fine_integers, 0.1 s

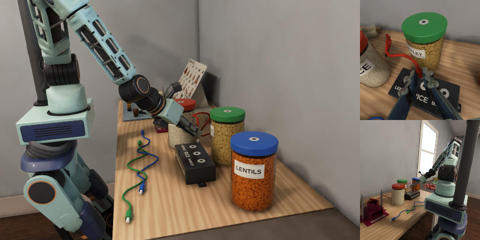R 451 -177 140, 68 33 -66, 51 -85 9, 14. Base. Camera 234 -1060 487, 18 93 -32, 98 -20 -4
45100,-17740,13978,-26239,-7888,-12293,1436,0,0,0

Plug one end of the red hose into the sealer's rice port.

44783,-18586,12067,-25621,-7045,-12469,0,-11,0,1
